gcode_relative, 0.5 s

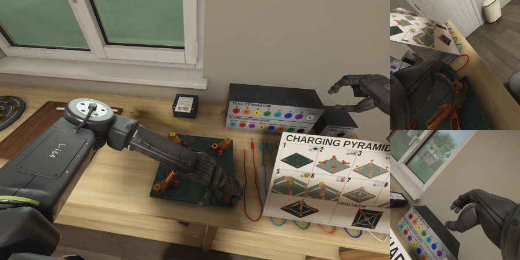R 511 -290 371, 58 27 -76, 69 32 64, 28, tips 13 19 105, 20 59 105, 5 60 105, -8 34 55, -18 33 50. L 361 -70 41, -1 1 -100, -13 99 1, 33, tips 12 -16 104, 20 -62 105, 5 -62 105, -8 -34 55, -18 -33 49. Base. Head 8 48. Camera 132 8 629, 66 9 -74, 14 -99 0

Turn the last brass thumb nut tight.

T1 G91 G1 X0.0 Y0.0 Z-0.1
T2 G91 G1 X0.3 Y0.3 Z0.6 A-0.3 B-0.3 C36.9 S17.2
T2 M100 (thumb) 1.2 -16.5 -3.0
T2 M100 (index) -0.9 8.6 -0.9
T2 M100 (middle) 0.0 8.1 -0.9
